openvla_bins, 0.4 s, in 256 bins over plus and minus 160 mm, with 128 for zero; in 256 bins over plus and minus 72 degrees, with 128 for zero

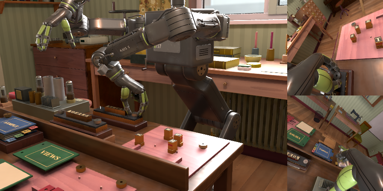R -311 -180 1065, 3 97 26, -74 20 -65, 96, tips 15 -12 123, 21 106 124, 4 106 125, -13 107 122, -28 104 102. L -33 58 1048, 3 97 25, -100 1 8, 20, tips 15 -30 124, 24 -64 126, 6 -65 126, -10 -43 56, -22 -41 51. Base. Camera 375, -3 -97 -25

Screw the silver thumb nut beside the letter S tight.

128 128 128 128 128 128 255 128 128 128 128 128 128 128 128 128 128 128 128 128 128 128 128 123 126 126 67 112 67 128 129 128 128 126 128 128 126 128 128 129 130 128 129 129 128 128 128
